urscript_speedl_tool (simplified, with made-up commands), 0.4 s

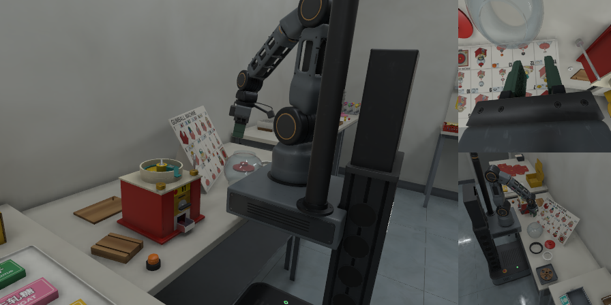R 48 240 1068, -15 99 1, -10 -1 -100, 32. Base. Camera 464, 2 29 96, 100 -5 0

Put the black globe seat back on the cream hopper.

speedl(in_tool([0.162, -0.156, 0.062, -0.05, 0.14, -0.29]), a=5)
rq_move(169)
set_base([0.000, 0.000, 0.000])
